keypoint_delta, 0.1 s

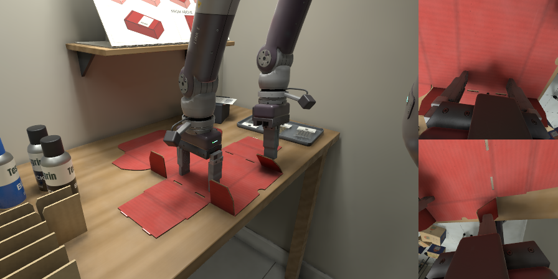R 156 292 566, 3 98 -20, 64 13 76, 0. L -20 332 516, 0 100 0, 73 0 -68, 88. Base. Camera 347, 1 41 91, 100 -2 0

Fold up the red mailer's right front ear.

R493518493492498490498501496 L501506499504500498496499502 B500500500
